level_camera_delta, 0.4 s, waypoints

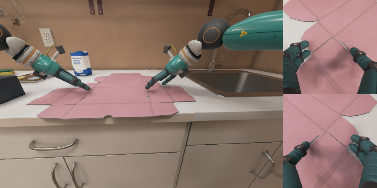R 65 133 422, -52 71 48, 68 0 74, 90, tips 0 -54 146, 12 53 147, -12 53 147. L -250 134 404, 48 70 53, 74 -1 -67, 90, tips 0 54 146, 12 -53 147, -12 -53 147. Base. Head -3 24. Camera 1071, 0 40 92, 100 0 0

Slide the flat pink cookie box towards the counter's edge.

R500504500500500500501t500500500i500500500m500500500 L500504500500500500501t500500500i500500500m500500500
